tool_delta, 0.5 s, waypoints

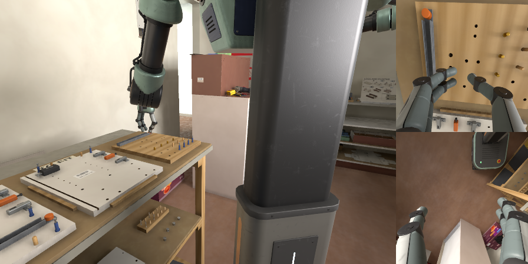R 495 113 946, 0 100 0, -99 0 -17, 126, tips 0 -75 146, 12 74 147, -12 74 147. L -251 290 1019, -4 100 9, 88 8 -46, 19, tips 0 19 146, 12 -17 147, -12 -17 147. Base. Camera 393, 0 29 96, 100 0 0

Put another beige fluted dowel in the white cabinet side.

R500500500500500500500 L546532502500501500501t500500500i500499500m500500500 B500500500
